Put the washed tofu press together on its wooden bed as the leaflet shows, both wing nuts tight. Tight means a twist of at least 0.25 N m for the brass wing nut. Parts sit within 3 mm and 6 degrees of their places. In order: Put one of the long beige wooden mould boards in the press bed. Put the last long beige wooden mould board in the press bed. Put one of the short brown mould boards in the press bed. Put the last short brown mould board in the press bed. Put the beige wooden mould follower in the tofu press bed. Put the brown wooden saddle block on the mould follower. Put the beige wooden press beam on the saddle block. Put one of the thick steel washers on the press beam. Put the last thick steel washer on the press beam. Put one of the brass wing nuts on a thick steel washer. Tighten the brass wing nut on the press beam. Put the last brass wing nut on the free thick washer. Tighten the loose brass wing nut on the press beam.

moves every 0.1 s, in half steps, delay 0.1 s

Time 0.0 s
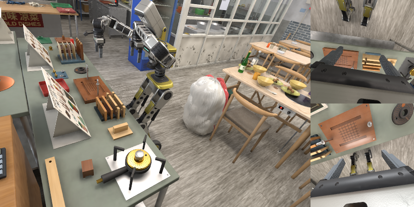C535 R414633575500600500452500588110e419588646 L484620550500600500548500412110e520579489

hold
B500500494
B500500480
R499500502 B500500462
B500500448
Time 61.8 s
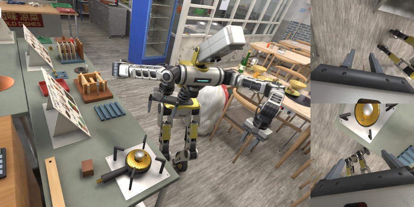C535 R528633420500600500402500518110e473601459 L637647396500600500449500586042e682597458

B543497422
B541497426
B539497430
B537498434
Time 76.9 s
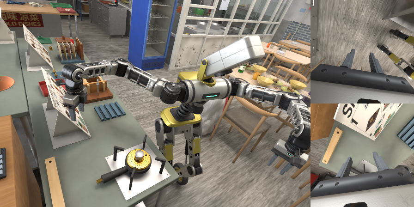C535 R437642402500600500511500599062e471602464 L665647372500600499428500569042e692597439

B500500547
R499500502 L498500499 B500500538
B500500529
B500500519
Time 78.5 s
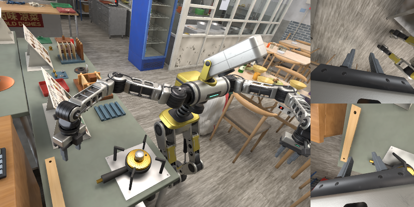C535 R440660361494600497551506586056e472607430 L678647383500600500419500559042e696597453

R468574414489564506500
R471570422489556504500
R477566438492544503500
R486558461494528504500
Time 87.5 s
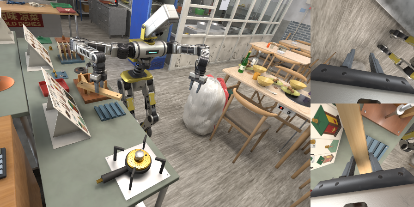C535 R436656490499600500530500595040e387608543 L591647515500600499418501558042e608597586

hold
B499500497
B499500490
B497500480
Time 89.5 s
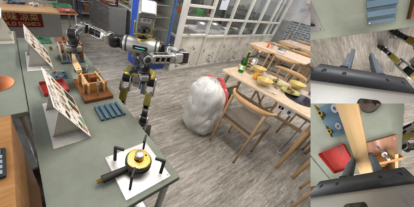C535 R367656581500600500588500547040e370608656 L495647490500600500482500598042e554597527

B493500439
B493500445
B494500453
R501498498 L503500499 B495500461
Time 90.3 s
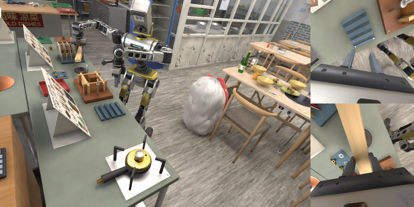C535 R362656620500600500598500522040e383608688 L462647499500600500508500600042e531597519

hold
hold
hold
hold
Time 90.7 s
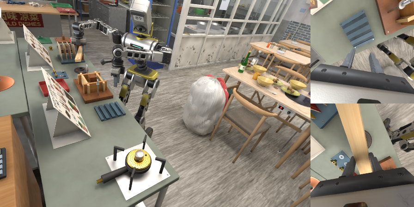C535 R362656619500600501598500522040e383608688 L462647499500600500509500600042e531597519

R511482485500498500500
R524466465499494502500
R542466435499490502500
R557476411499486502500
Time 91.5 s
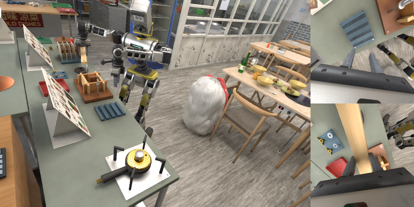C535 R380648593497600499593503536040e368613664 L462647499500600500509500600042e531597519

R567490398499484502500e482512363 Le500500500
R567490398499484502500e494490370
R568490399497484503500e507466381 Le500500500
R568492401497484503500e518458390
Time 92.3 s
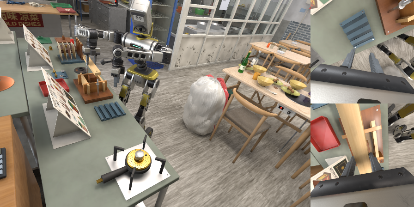C535 R407647551493600496582508556040e369608610 L462647499500600500509500600042e531597519

R502528495e502508496
R500512500e499504502
R500502500500498500500
hold
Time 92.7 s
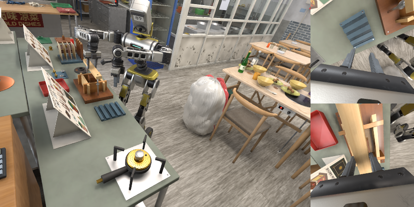C535 R408651550494600496582508557040e369609609 L462647499500600500509500600042e531597519

hold
hold
R498508505498502504500
R497518507495502507500
R498516505496500505500
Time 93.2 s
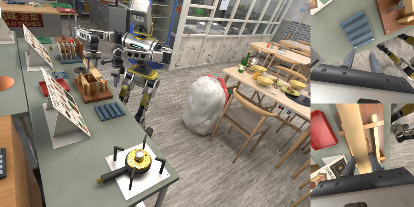C535 R408653550492600495582510556040e369610610 L462647499500600500509500600042e531597519

R499510502
R500512500
R500514500
hold
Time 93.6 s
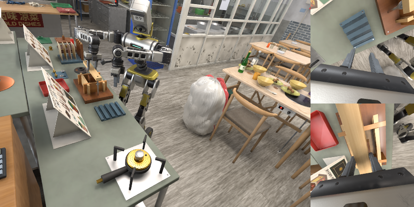C535 R407656551490599493582512556040e369611611 L462647499500600500509500600042e531597519

R500502500
hold
hold
R500512500
R500526500
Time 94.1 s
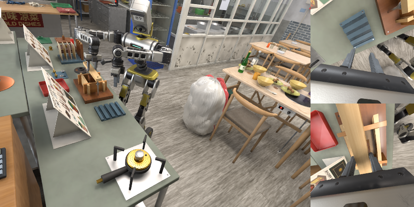C535 R407657551490599494582512556040e369612611 L462647499500600500509500600042e531597519

R500532500
R500528500
R500518500
R499512502500500500516
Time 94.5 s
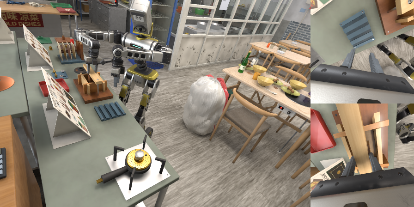C535 R407663551490599494582512556040e369614611 L462647499500600500509500600042e531597519

hold
R500502500
hold
hold
hold
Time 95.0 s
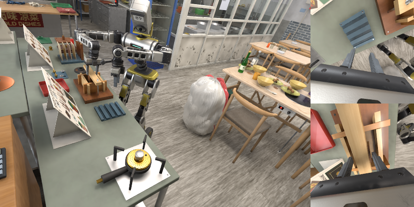C535 R407664551490599494582512556056e368615611 L462647499500600500509500600042e531597519

R502472501 L527498508
R498446505500498500500 L558498517
R465440520502488501500 L590494524
R426454535504478500488 L610494529
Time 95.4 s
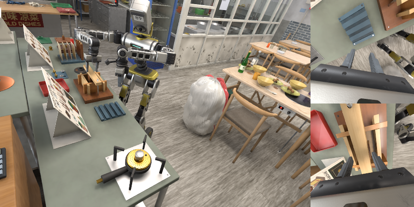C535 R404655553490599494580512559056e368611614 L474647502499600499509501600042e544597519

R399476545505470498500 L619494533
R389496548506466496500 L623494534
R387508549505466498500 L623494534
R386512550505466498500 L621494533
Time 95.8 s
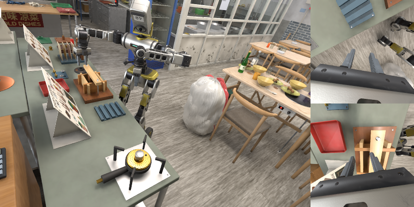C535 R381653563494600496564507577044e364612633 L500645509499600499508501600042e570599525

R386514550505466498500 L620494531
R387514549505466498500 L613494530
R389514549505464498500 L592494525
R391516548503466497500e505498537 L564496517
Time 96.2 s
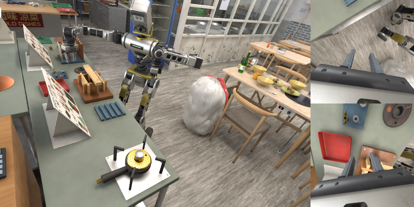C535 R356656574497600498542503591044e364614646 L523644515499600499508501600042e590605538

R397530544503468497500 L534498508
R408546540503472499500 L512500503
R430564530503478499500
R454574519500486500500
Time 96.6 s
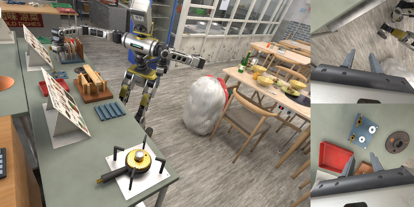C535 R337665583500600500523500597044e364615650 L528644516500600499509501600042e594606541

R477582507500492500500
R492584503
R498574499
R500558500
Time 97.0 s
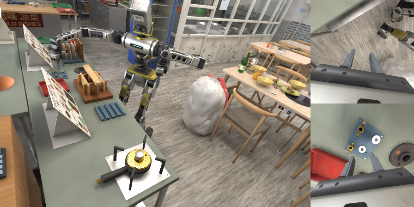C535 R333683584501600500519500598044e364618649 L528644516500600500509500600042e594606541

R501534498
R501514498
hold
hold
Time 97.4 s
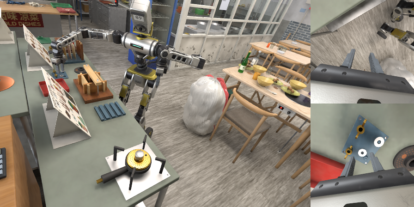C535 R333688584500600500519500598044e364620648 L528644516500600500509500600042e594606541

R502518501
R502534501
R502540501
R501534498
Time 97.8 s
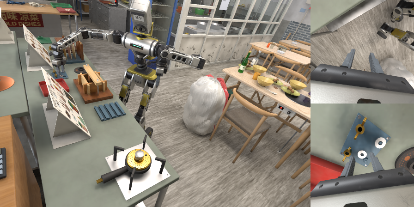C535 R334693584500600500519500598044e364621647 L528644516500600500509500600042e594606541

R501524498
R500512500
hold
R500502500
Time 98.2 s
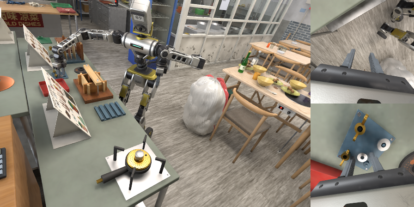C535 R334697584500600500519500598044e364622646 L528644516500600500509500600042e594606541

R500500500500500500460
R500500500500500500460
R500500500500500500467
hold
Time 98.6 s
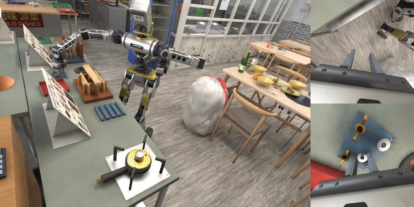C535 R334697584500600500519500598027e364622646 L528644516500600500509500600042e594606541

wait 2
R500472500
R503440497
R517412490
R535402480
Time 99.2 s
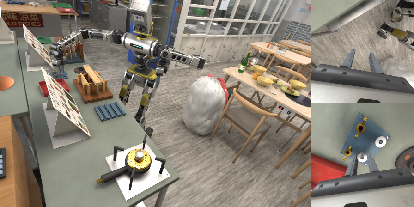C535 R335686583500600499519500598027e364619648 L528644516500600500509500600042e594606541

R557410464e497476492 Le500502500
R577426449
R592446440
R600462437
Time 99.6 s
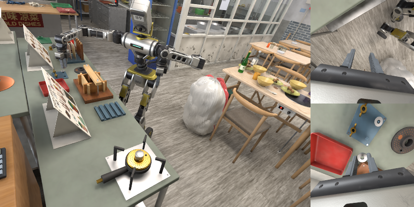C535 R351669573500600500519500598027e364616644 L528644516500600500509500600042e593606541

R601468435
R602468433
R602470433e504490427
R601470435499498497500e512486422
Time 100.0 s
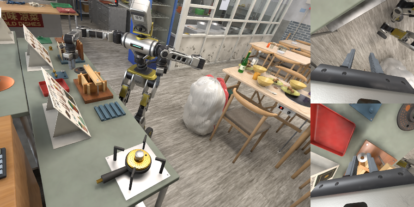C535 R373662558500600500519500598027e364614630 L528644516500600500509500600042e593606541

R601470435e517486418
R603472436e523488412
R603470436e531486409
R601470435e540480408
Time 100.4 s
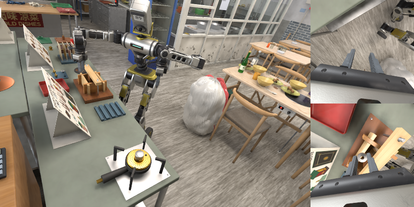C535 R396655544501600500519500598027e369611610 L528644516500600500509500600042e593606541

R601470435 Le501494503
R601472435
R595476439
R582490447
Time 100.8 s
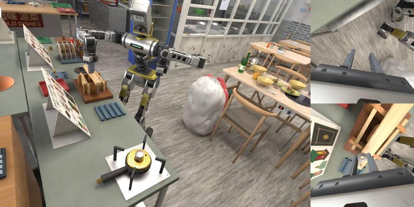C535 R417649530501600500519500598027e381607591 L528644516500600500509500600042e594605542

R555512465
R526532485
R506528496 L498500499
R501512498
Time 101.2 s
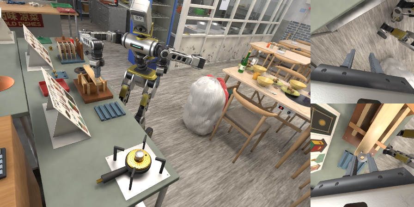C535 R425653525501600500519500598027e386608585 L528644516500600500509500600042e594605542

hold
hold
R498508499
R496516498502500501500
R498516499
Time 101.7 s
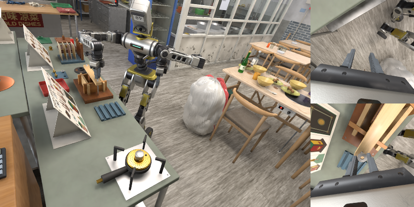C535 R425655525501600500519500598027e386609585 L528644516500600500509500600042e593605541

R500510500
R500510500
R500512500
hold
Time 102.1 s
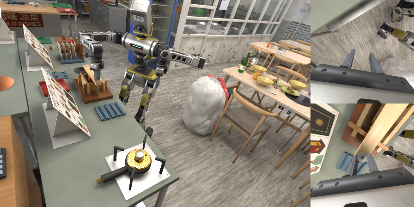C535 R425658525501600500519500598027e386610585 L528644516500600500509500600042e593605541

hold
hold
R500508500
R500514500
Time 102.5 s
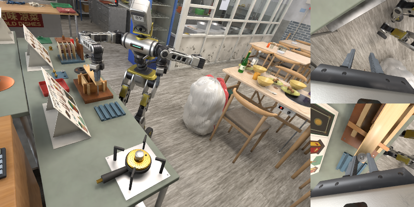C535 R425659525501600500519500598027e386611585 L528644516500600500509500600042e593605541

R500512500
R500506500500502500512
hold
hold
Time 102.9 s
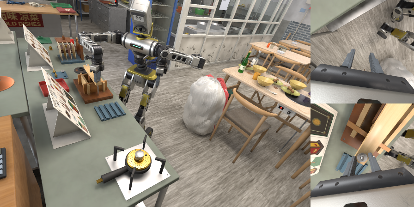C535 R425661525500600500519500598040e386611585 L528644516500600500509500600042e593605541

hold
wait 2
R493478506
R481458513500500500504
R450464539
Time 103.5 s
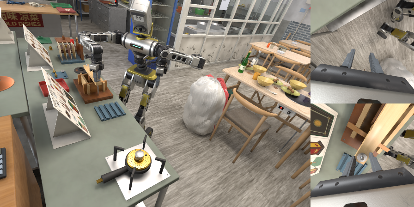C535 R423656526500600500519500598044e384610587 L528644516500600500509500600042e593605541

R420486563
R403500575
R403506577
R403508575
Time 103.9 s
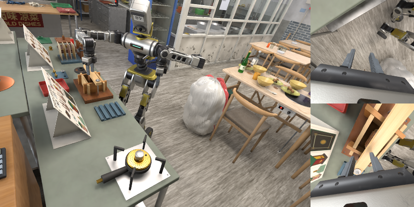C535 R404655541501600500519500598043e371610605 L528644516500600500509500600042e593605541

R403508575
R403508577
R403508577
R403508575
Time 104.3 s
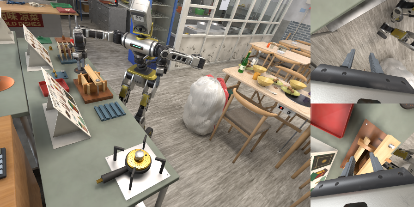C535 R382657558501600500519500598043e364613628 L528644516500600500509500600042e594605541

R403508575
R401506577
R401508577501500503500
R403508575
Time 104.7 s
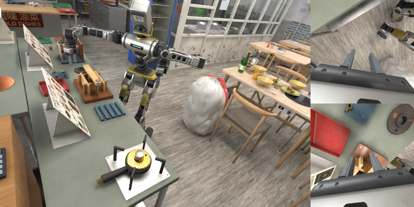C535 R361658575500600500519500598043e364614647 L528644516500600500509500600042e594605541

R403508575
R403514575
R407524573
R421540561
